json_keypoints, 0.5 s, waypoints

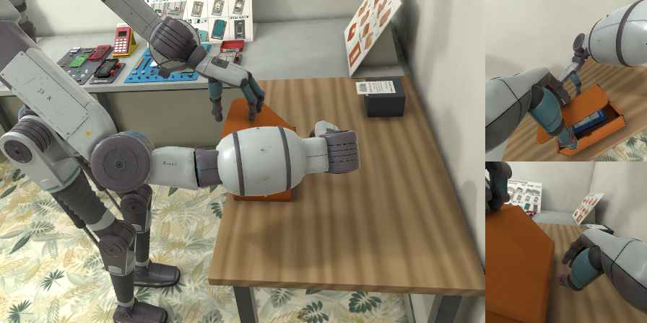R 691 -55 812, -38 33 -86, 29 93 22, 27, tips 22 34 153, 30 81 154, 6 82 154. L 527 -55 947, 20 -2 -98, -98 8 -20, 73, tips 13 12 151, 30 -80 155, 6 -81 154. Base. Camera 718 -963 1531, -18 76 -62, 98 13 -11
{"right": {"points": [736.8, -94.9, 915.3, 683.9, -77.3, 806.4, 697.7, -33.5, 817.0], "thumb": [21.6, 34.0, 153.4], "index": [29.7, 81.1, 154.2], "middle": [6.2, 81.9, 154.1]}, "left": {"points": [502.7, -52.4, 1065.0, 481.3, -50.9, 938.1, 571.9, -58.5, 956.7], "thumb": [12.9, 12.3, 151.0], "index": [29.8, -80.2, 154.9], "middle": [6.0, -81.4, 154.4]}, "base": [0.0, 0.0, 0.000]}

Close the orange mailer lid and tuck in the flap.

{"right": {"points": [735.9, -94.2, 913.6, 683.0, -76.4, 804.8, 696.7, -33.1, 815.3], "thumb": [21.6, 33.7, 153.4], "index": [29.5, 81.2, 154.3]}, "left": {"points": [503.1, -52.5, 1062.2, 481.7, -50.7, 935.5, 571.2, -59.0, 953.5], "thumb": [13.1, 12.1, 151.3], "index": [29.8, -75.7, 153.5], "middle": [5.8, -83.4, 154.3]}, "base": [-0.4, -0.3, 0.000]}
